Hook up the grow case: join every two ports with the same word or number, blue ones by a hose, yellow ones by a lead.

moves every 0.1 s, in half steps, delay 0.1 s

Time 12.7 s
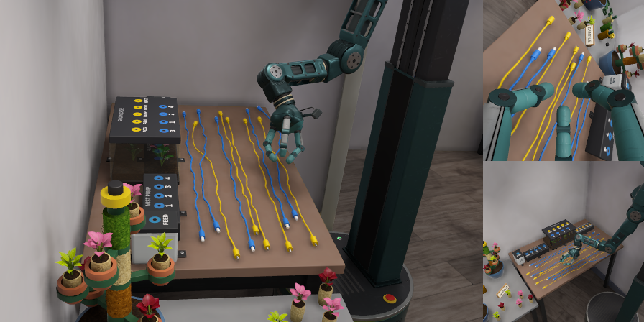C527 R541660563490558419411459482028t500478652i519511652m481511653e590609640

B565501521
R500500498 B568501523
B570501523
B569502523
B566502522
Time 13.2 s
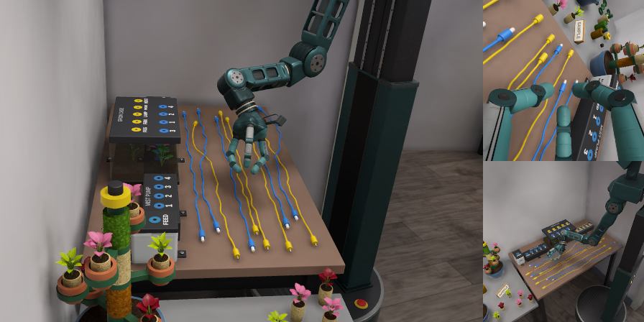C527 R516660544496558418412459475028t500478652i519511652m481511653e560609624

B561501519
B553501515
B545501515
B535501512
B524500507
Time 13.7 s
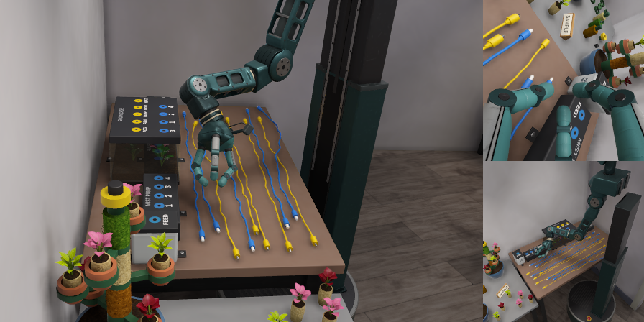C527 R497660527502558418414459469028t500478652i519511652m481511653e534609609

B512500503
hold
hold
hold
hold
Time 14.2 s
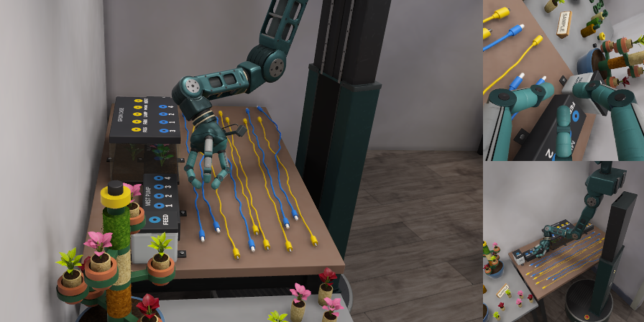C527 R494660524502558418414459469028t500478652i519511652m481511653e529609605

hold
hold
hold
hold
hold
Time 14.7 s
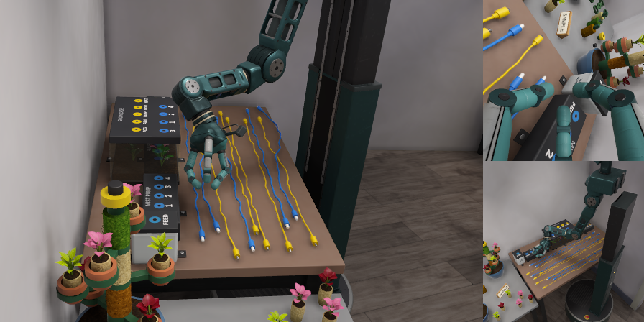C527 R494660524502558418414459469028t500478652i519511652m481511653e529609605

R500504500
R500518500e500518500
R498536500e500536500
R500548500e500546500
R500552500e498544498
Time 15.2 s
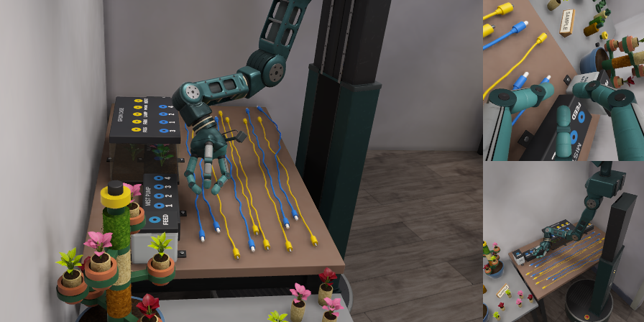C527 R494665524502558418414459468028t500478652i519511652m481511653e529612605

R500550500e500542498
R500544500e500542500
R500540500e500542500
R500540500e500542500
R500532500e502544502
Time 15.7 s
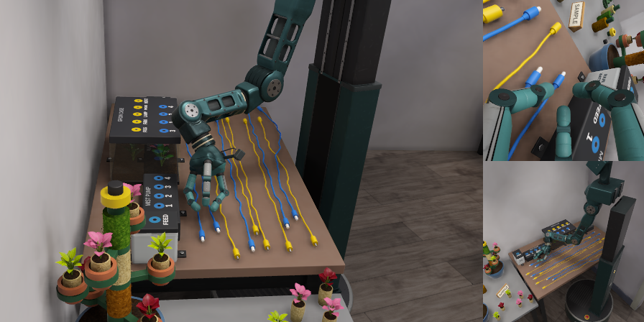C527 R494678524502558418414459469028t500478652i519511652m481511653e529623605

R500516500e502532502
hold
R500500500
hold
hold
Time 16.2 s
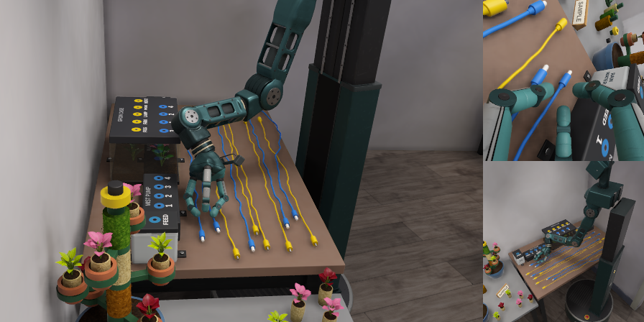C527 R494681524502558418414459469028t500478652i519511652m481511653e529630606

R496506482
R494512464
R492516455
R492518457500502500500
R496518464
